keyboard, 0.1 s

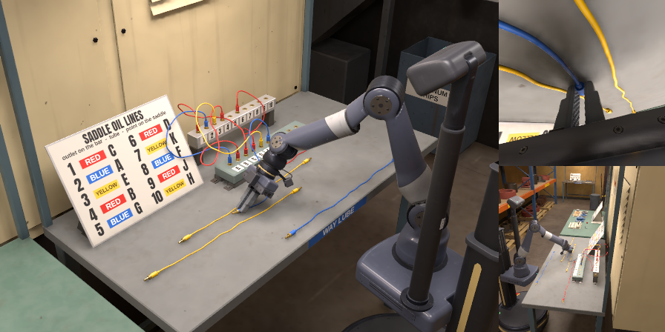R -23 1061 1420, -55 76 -34, 52 0 -85, 10. Base. Camera 1937, 0 54 84, 100 0 0

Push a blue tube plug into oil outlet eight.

> x9
